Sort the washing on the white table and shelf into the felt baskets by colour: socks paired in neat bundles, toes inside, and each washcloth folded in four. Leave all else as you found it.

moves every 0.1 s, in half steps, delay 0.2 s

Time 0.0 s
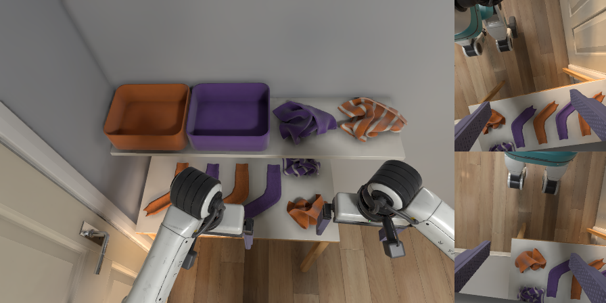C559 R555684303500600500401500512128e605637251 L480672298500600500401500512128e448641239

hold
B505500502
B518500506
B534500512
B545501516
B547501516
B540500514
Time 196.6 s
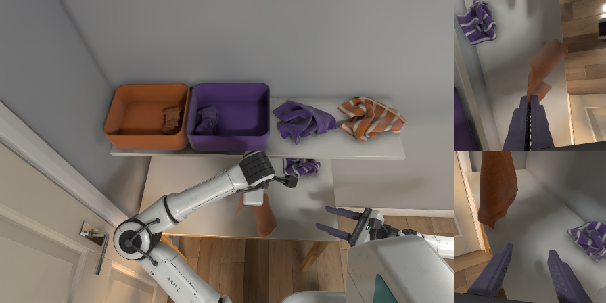C559 R558757338432556548558500582058e674700287 L498711345493596526493526404003e436666299

hold
hold
hold
hold
hold
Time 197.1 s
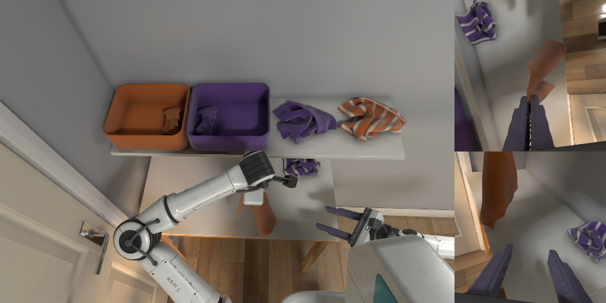C559 R558757338432556548558500582058e674700287 L498711345493596526493526404003e436666299

hold
hold
hold
hold
hold
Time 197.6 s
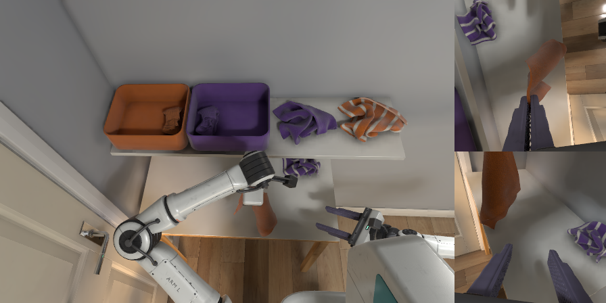C559 R558757338432556548558500582058e674700287 L498711345493596526493526404003e436666299

hold
hold
hold
hold
hold
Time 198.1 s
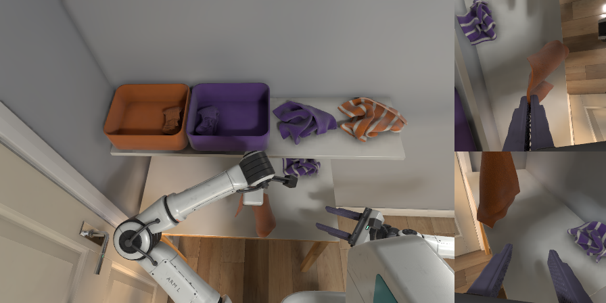C559 R558757338432556548558500582058e674700287 L498711345493596526493526404003e436666299

hold
hold
hold
hold
hold
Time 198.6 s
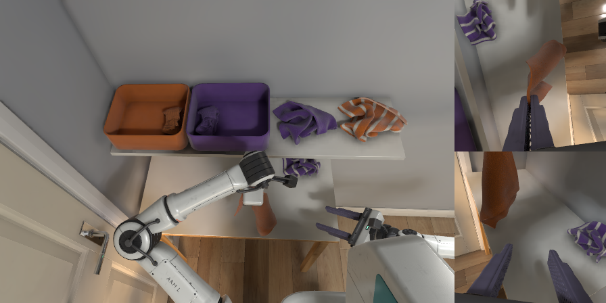C559 R558757338432556548558500582058e674700287 L498711345493596526493526404003e436666299

hold
hold
hold
hold
hold
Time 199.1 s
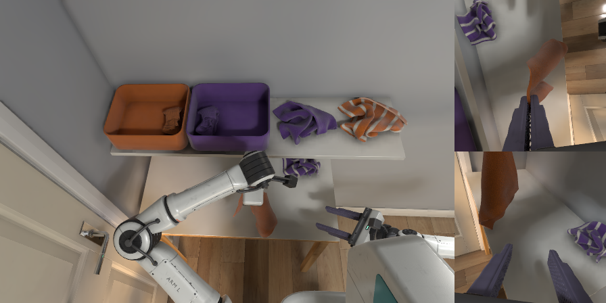C559 R558757338432556548558500582058e674700287 L498711345493596526493526404003e436666299

hold
hold
hold
hold
hold
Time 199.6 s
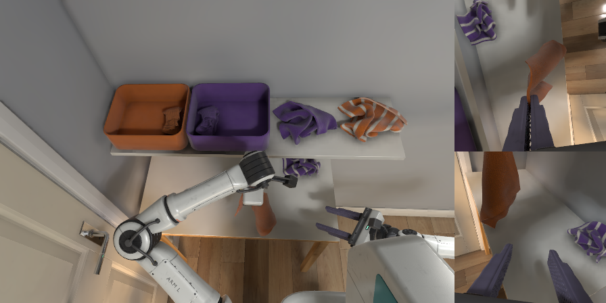C559 R558757338432556548558500582058e674700287 L498711345493596526493526404003e436666299

hold
hold
hold
hold
hold
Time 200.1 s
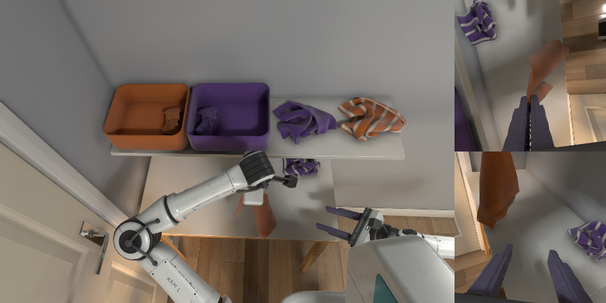C559 R558757338432556548558500582058e674700287 L498711345493596526493526404003e436666299

hold
hold
hold
hold
hold
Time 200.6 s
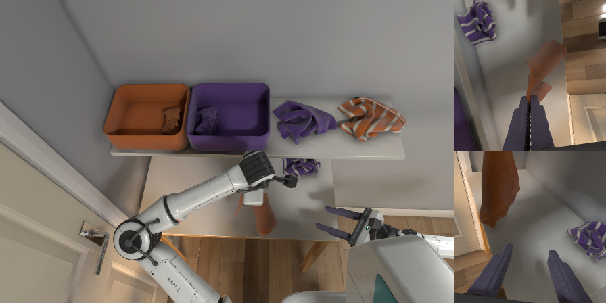C559 R558757338432556548558500582058e674700287 L498711345493596526493526404003e436666299

hold
hold
hold
hold
hold
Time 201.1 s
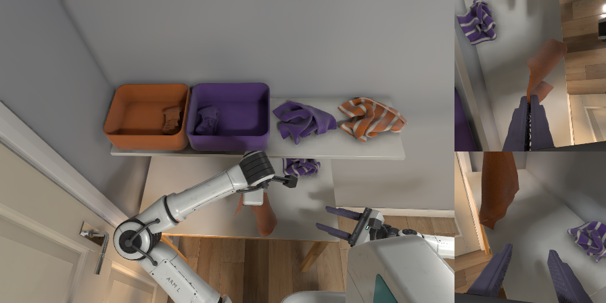C559 R558757338432556548558500582058e674700287 L498711345493596526493526404003e436666299

hold
R496500500499498502500 L499498502500506500500
R492498498501496503500e498510499 L500496504501514503500
R487496498503496504500e498516499 L502494505500524504500
R487494500503496504500e500514500 L502492505499530506500
R485494499502494505500e497512501 L502492505499530506500
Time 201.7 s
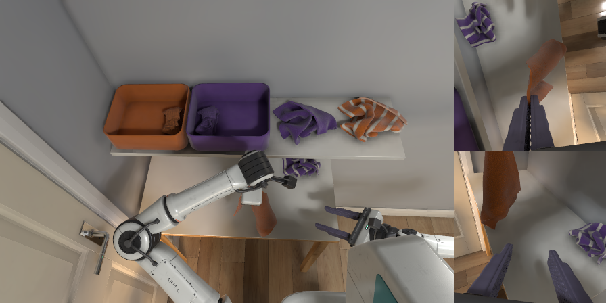C559 R556757337431555547556500583058e674702287 L498710346494596527485526404003e436666299

R485494499502494505497e500510500 L502492505499530506500
R486494498502494505500e498514499 L502490505501532507500
R486494498503494504500e497514501 L502492505500532509500
R485494499503494504500e499510502 L500492504498532508500
R485494499504494506500e497510501 L501492507499532506500
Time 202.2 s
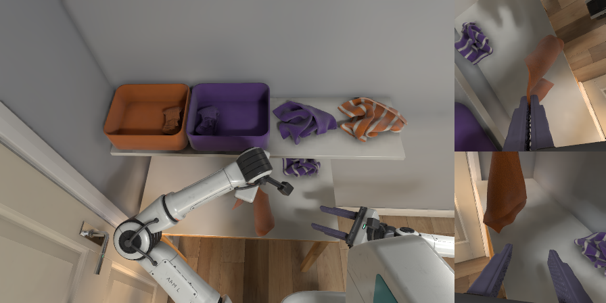C559 R552755337426551544552501586055e673705287 L499708347496596528456523413003e437666300

R483496498502494505500e496512503 L501492507499530506500
R485494499502494505500e495514502 L502492505499530506500
R485494499502494505500e497512501 L502492505499532506500
R486494498503494504500e496510503 L500494504501532507500
R486494498503494504500e496506505 L500496504501530507500
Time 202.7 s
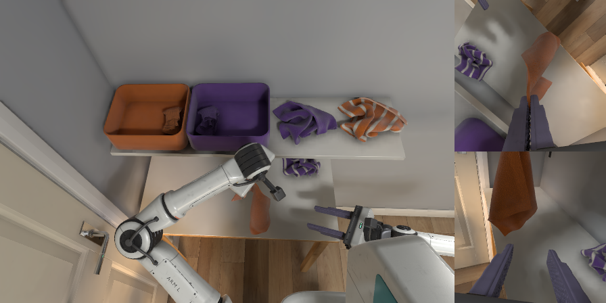C559 R548754337421546541547501588055e672709288 L499706349498596528431519430003e437667300

R485494499502494505500e497502505 L502498505501530507500
R485494499502494505500 L504498506501530507500
R486494498504494506497 L501498507503530508500
R486494498504494506497 L501498507503532508500
R485494499503494504500 L502500505500532509500
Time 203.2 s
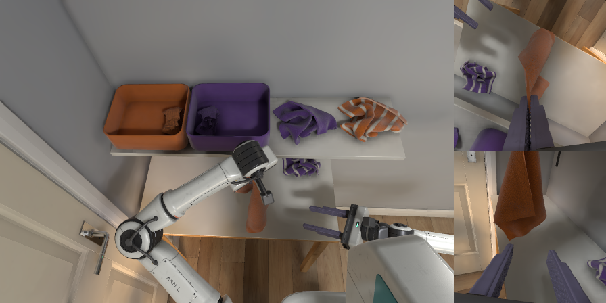C559 R544752336417542537541501591055e670710289 L500705351500596529412514454003e437667300

R485494499503494504500 L502500505500530509500
R485494499502494505500 L502498505501530507500
R486496498502494505500 L502498505501532507500
R486494498503496504500 L502498505501532507500
R487494498503496504500 L502500505503530508500
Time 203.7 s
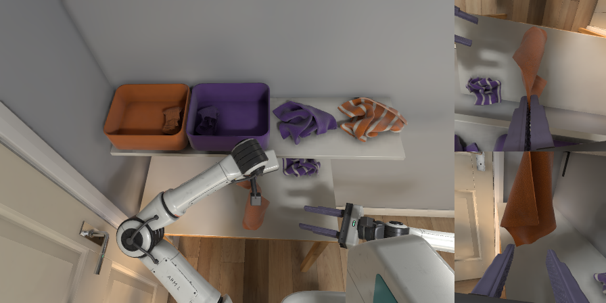C559 R540750336413536533536501593052e668710292 L500704352501595530402507483003e437669301

R487494498502494505500e493506505 L502500505503530508500
R487496500502494505500 L502498505501528507500e499496497
R487496498503496504500 L500498504500524504500
R492496498501496503500 L501498503500518504500
R494498499 L501500503501512503500
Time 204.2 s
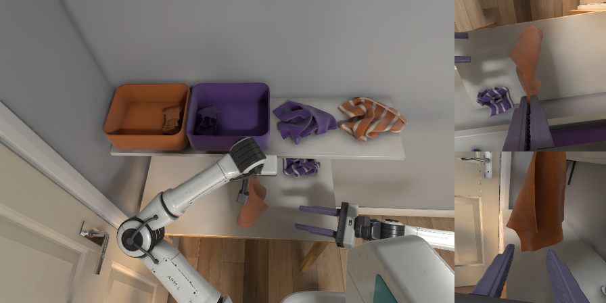C559 R536749336410532530531500595052e667711293 L501704354503595531401500511003e437669301

L501500503501508503500
hold
hold
hold
hold
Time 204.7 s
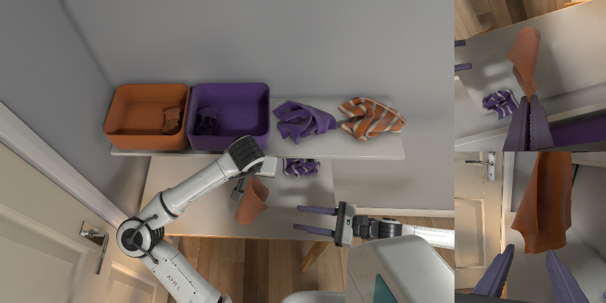C559 R535749335409531528530500595052e666711294 L501704354504595531402498520003e437669301

hold
hold
hold
hold
hold
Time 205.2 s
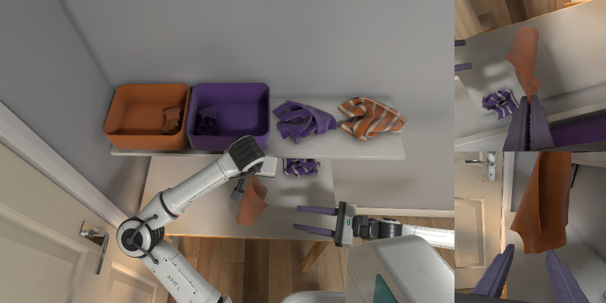C559 R535749335409531528530500595052e666711294 L501704354504595531402498520003e437669301

hold
hold
hold
hold
hold
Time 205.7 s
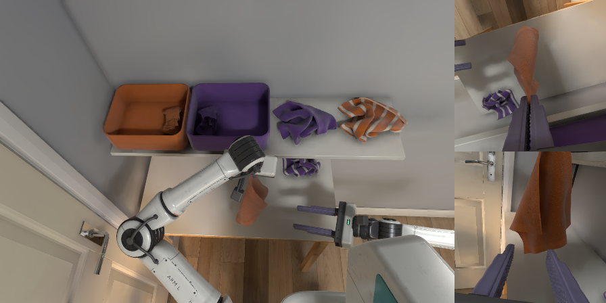C559 R535749335409531528530500595052e666711294 L501704354504595531402498519003e437669301

hold
hold
hold
hold
hold
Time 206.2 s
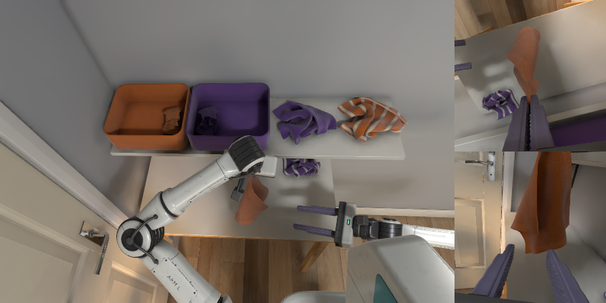C559 R535749335409531528530500595052e666711294 L501704354504595531402498519003e437669301

hold
hold
hold
hold
hold
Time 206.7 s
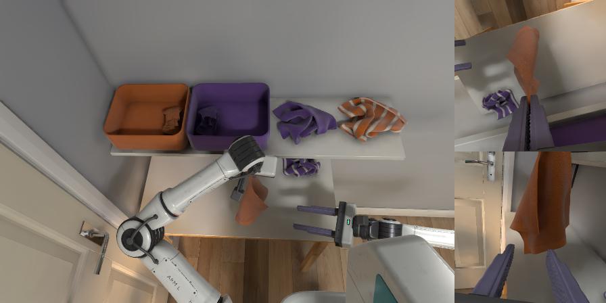C559 R535749335409531528530500595052e666711294 L501704354504595531402498519003e437669301

hold
hold
hold
R498498499500500500497
R493498501 L500500500500506500500
R485500504499498497500 L500500500500512500500
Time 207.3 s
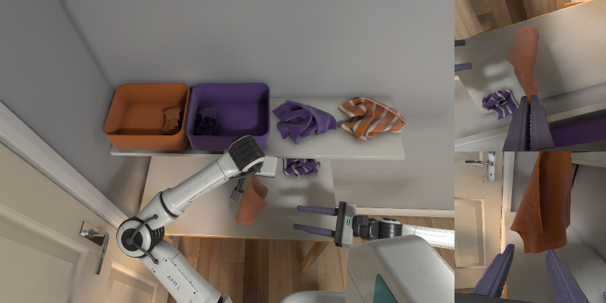C559 R535749335409531528530500595052e666711294 L501704354504595531402498519003e437669301

R479500507498498495500 L500500500500518500500
R474498507499498493500 L500500500500522500500
R472498507499498493500 L500500500500524500500
R471498506499500493496 L500500500500524500500
R470498508498500495500 L500500500500524500500
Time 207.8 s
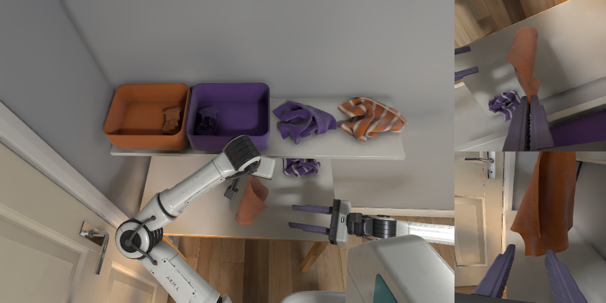C559 R529748337410535527528500596049e660708301 L501704354508595530406498534003e435671300

R471498508498498495500 L500500500500524500500
R472500507497498492500 L500500500500524500500
R472498507497498492497 L500500500500522500500
R474498507499498493500e471474524 L500500500500520500500
R478500505498500495500e475478519 L500500500500518500500
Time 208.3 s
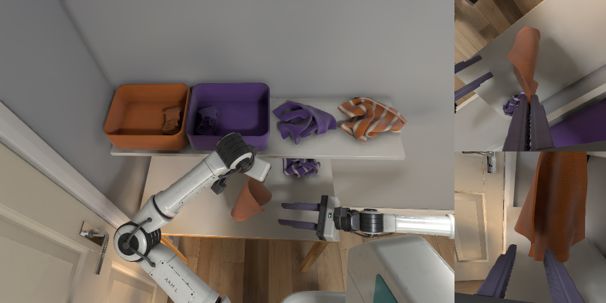C559 R521748339412542525527500596042e652704308 L501704354515595527416498555003e434673300

R483498503499500497500e483488512 L500498500500514500500
R487498505499500497500e484490510 L501498498500510500500
R482498505e481494511 L501500498500506500500
R475498506e477504511
R471504508
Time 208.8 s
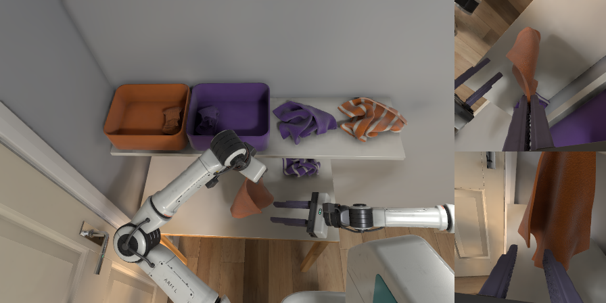C559 R516747340414545524527500596042e646700312 L501704354518595525424498566003e433674300

R471512508
R470516508
R471514508
R474514507
R479512506
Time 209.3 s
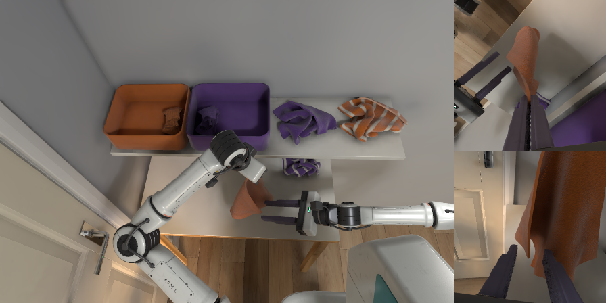C559 R508750342414545523527500596042e638705315 L501704354519595525425498566003e433674300

R485508504
R488506503
hold
hold
hold
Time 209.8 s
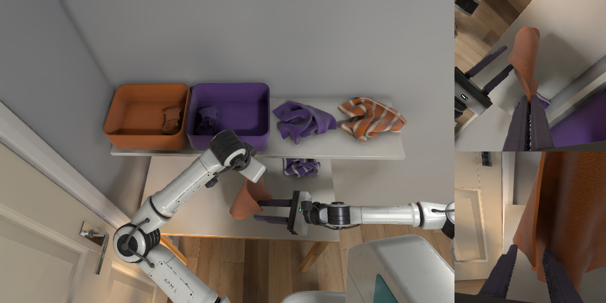C559 R503752343414545523527501596042e634707316 L501704354519595525425498566003e433674300

hold
R499500502
hold
R500500500
hold
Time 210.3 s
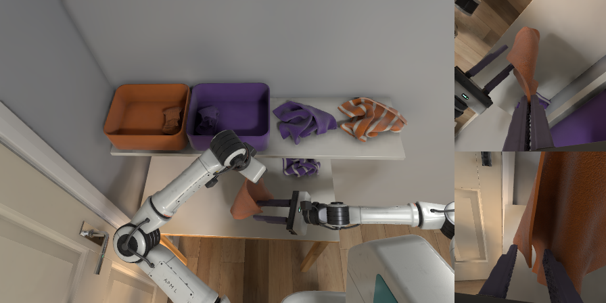C559 R503752344414545524527500596042e634707316 L501704354519595525425498566003e433674300

hold
hold
hold
hold
hold
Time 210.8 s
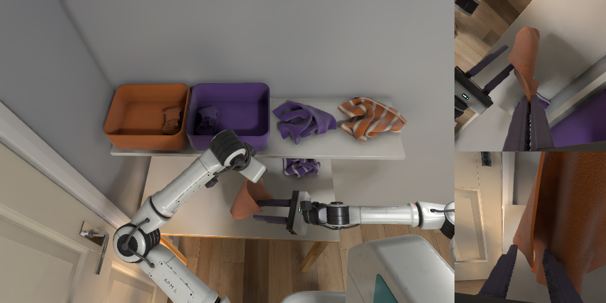C559 R503752343414545524527500596042e634707316 L501704354519595525425498566003e433674300

hold
hold
R500500500500500500484
hold
hold
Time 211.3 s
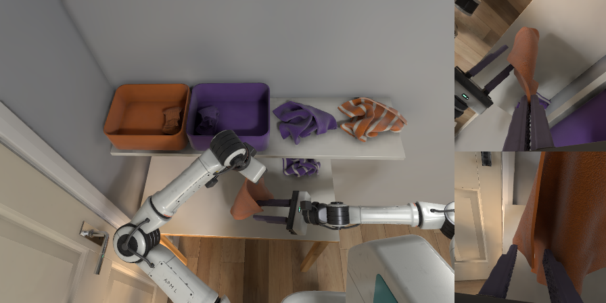C559 R503752343414545524527500596042e634707316 L501704354519595525425498566003e433674300

hold
R500500500500500500485
hold
hold
hold
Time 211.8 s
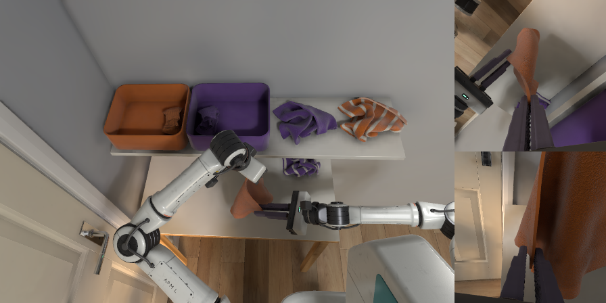C559 R503752343414545524527500596012e634707316 L501704354519595525425498566003e433674300

hold
hold
hold
hold
hold
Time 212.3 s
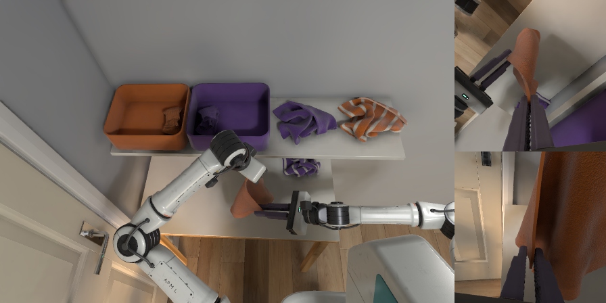C559 R503752343414545524527500596012e634707316 L501704354519595525425498566003e433674300

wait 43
R500500500500500500497
hold
hold
R500500500500500500497
hold
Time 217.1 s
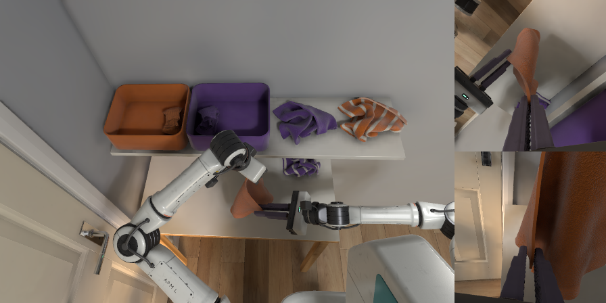C559 R503752343414545524527500596009e634707316 L501704354519595525425498566003e433674300

hold
hold
R500500500500500500497
hold
hold
R510500498502498496507 L500502500499494497500
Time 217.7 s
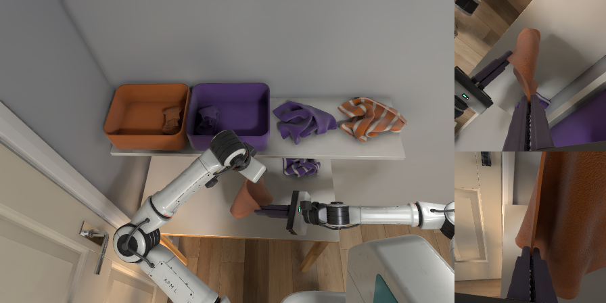C559 R503752343414545524527500596003e634707316 L501704354519595525425498566003e433674300

R519498498502498492500 L501504498498486495500
R527498495501500489500 L500508496495478493500
R534500494502500487500e516458499 L501510494493472492500
R538498496502498487500 L503510495494470490500
R538498496502498486500 L503508495494470490500
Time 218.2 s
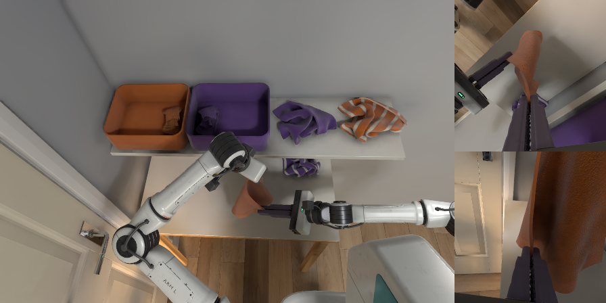C559 R508752343417550524526498596003e637701316 L501705354519595524417503555003e432675299

R536496495502500486500 L500510496493470492500
R534494494502500486500 L502510496493470492500
R533494496502498486500 L503508495494470490500e494498490
R533494496502498487500e506448492 L501508494494470490500
R530490497502500487500e509450491 L501510494495470491500
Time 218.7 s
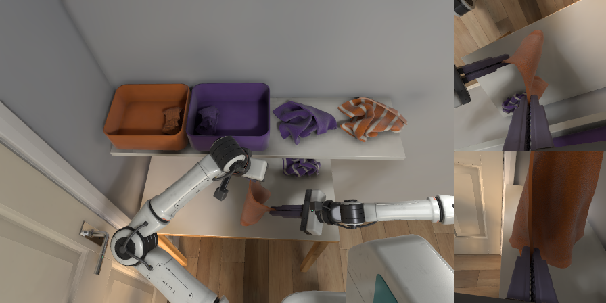C559 R518751342424560525525492597003e641688314 L501708352520595524405513529003e431675297

R530490497502500486500 L503510495494470490500
R532492498502498486500 L502510496493470492500
R530490497502498486500 L500510496493470492500
R528488498501500485500 L503508495494470490500
R528488498501500485500 L501508494494470490500
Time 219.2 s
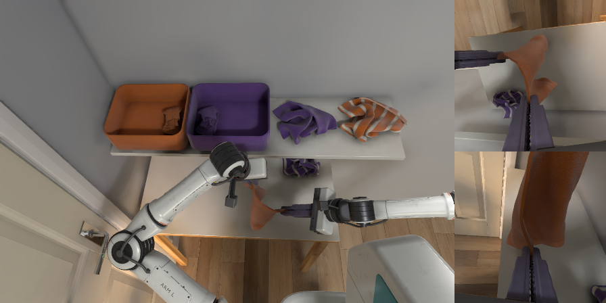C559 R527748341432569525523487597003e643677311 L502711351521595524402522499003e429676296

R528486498502498487500 L501510494494470490500
R528486498502498487500 L502510496494470490500
R525486499502500486500 L502510496495470493500
R525484499502500486500 L503510495495470493500
R522484500502500486500 L503510495494472490500
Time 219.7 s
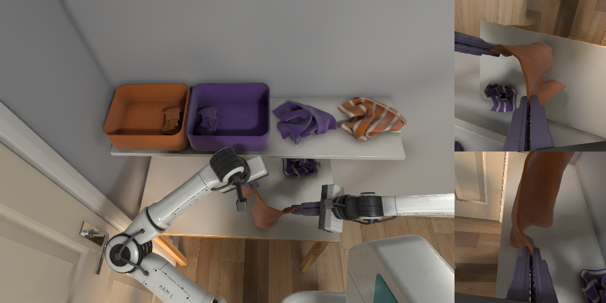C559 R534745340441577526520483596003e644669308 L502714349522594525409530470003e428677294

R521482502502500486500e499470488 L501510494494472490500
R521482502502500487500e497472488 L501510494494470490500
R522482500502498487500 L501508494494470490500
R522482500502498486500 L503508495493470492500
R520480501502500486500 L502510496493470492500e496496494
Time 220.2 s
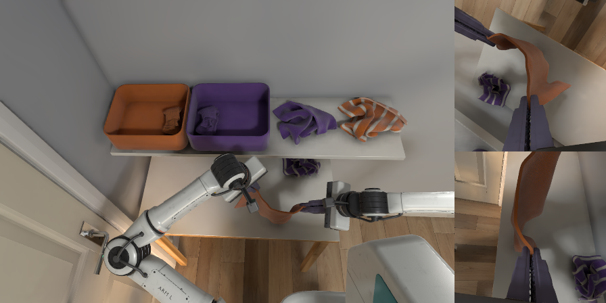C559 R541740340451583527517479596003e644662305 L503716348523594526425534444003e427678293

R518480500502500486500 L502510496494470490500
R518480500502500486500 L501508494494470490500
R517480502502500486500 L501510494494470490500
R517478502502498487500 L502510496495470493500
R514476502502498487500 L502510496495470493500
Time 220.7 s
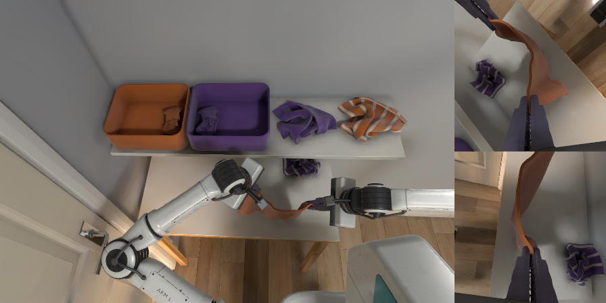C559 R546734340463588529514474596003e642656303 L503719346523593527447535423003e426679291

R513476502502500486500 L503510495494470490500
R511476501502500486500 L501510494494470490500
R508476502502500486500 L501508494494472490500
R510478503502500487500 L503508495495474493500
R508480502503498490500 L500508496495476493500
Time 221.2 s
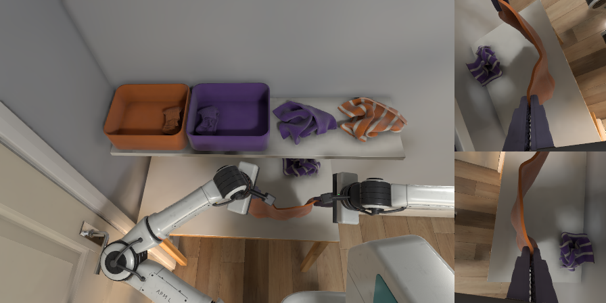C559 R550728341474592530509471595003e638650301 L504722345523593528475534409003e425680290

R507486499502498492500 L501506498496482494500
R504490500501500494500 L501504498497488496500
L501502498498494499500
hold
R500500500
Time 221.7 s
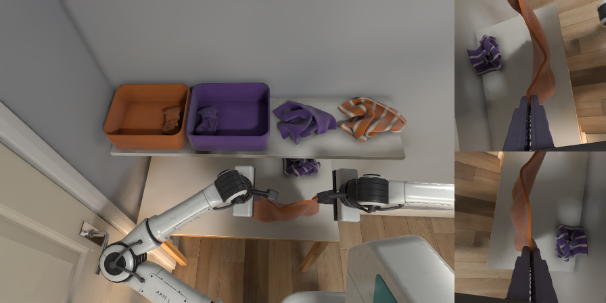C559 R552723341481593531506469595003e636648300 L504723344523593529493531405003e425680290

hold
hold
hold
hold
hold
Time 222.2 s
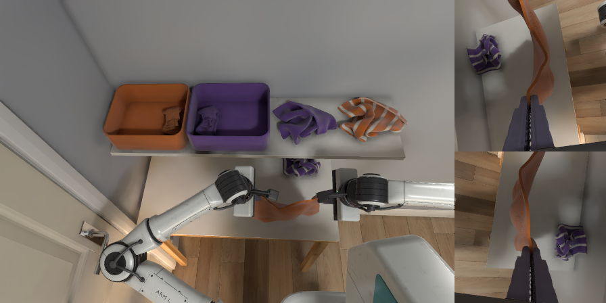C559 R552723341481593531506469595003e636648300 L504723344523593529493531405003e425680290

hold
hold
hold
hold
hold
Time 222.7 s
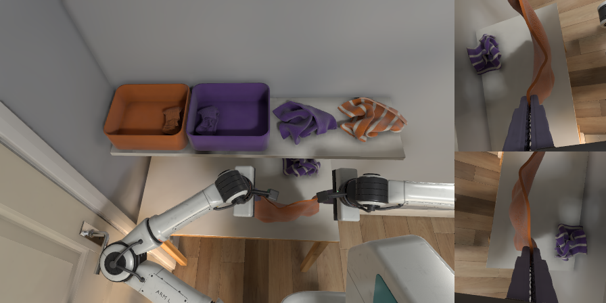C559 R552723341481593531506469595003e636648300 L504723344523593529493531405003e425680290

hold
hold
hold
hold
hold
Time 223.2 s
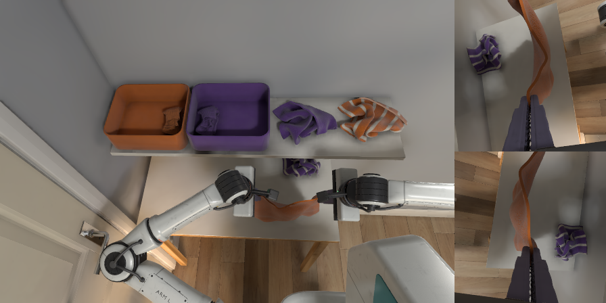C559 R552723341481593531506469595003e636648300 L504723344523593529493531405003e425680290

hold
hold
hold
R502510501 L497512501
R504522500e502502501 L496522500
